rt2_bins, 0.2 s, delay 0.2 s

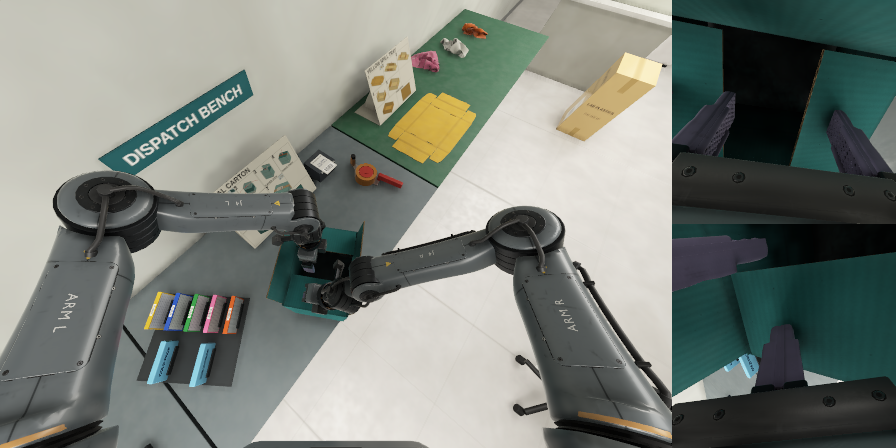R 326 89 242, 11 53 -84, -12 -83 -54, 0. L 456 73 261, 1 0 -100, 99 -17 1, 94. Base. Head 0 64. Camera 222 0 969, 44 0 -90, 0 -100 0

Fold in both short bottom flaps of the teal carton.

0 128 128 128 128 128 128 255 123 129 125 128 128 128 0 128 128 128 128 128
